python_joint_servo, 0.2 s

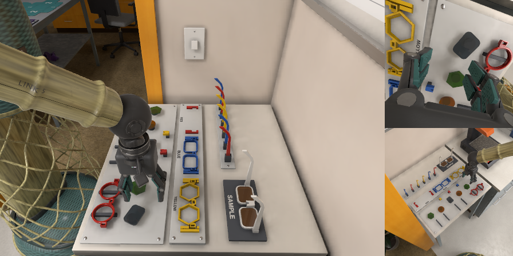R joints 124 32 32 104 -65 -49 -60, 741 -220 61, 1 1 -100, -95 -32 -1, 70. Torso joints 735. Base. Camera 990 -554 592, -26 72 -64, 94 34 0
arm.servo_j([2.157, 0.556, 0.565, 1.818, -1.140, -0.858, -1.055])
arm.gripper.move(0.070)
torso.move(0.735)
base.move(0.000, 0.000, 0.000)

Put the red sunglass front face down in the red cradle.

arm.servo_j([2.221, 0.603, 0.510, 1.940, -1.186, -0.830, -1.006])
arm.gripper.move(0.072)
torso.move(0.734)
